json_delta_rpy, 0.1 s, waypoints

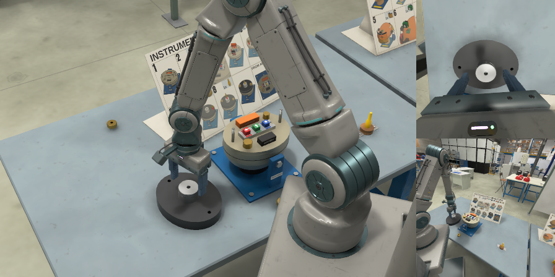R 411 -123 84, 0 0 -100, 93 -36 0, 80. Base. Camera 82 771 1079, 22 -71 -66, -95 -30 1

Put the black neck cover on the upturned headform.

{"arm": {"position": {"x": 0.5, "y": -0.8, "z": -25.0}, "rotation": {"roll": 0.0, "pitch": -0.1, "yaw": 0.0}}, "base": {"forward": -0.2, "left": 0.0, "turn_left": 0.0}}
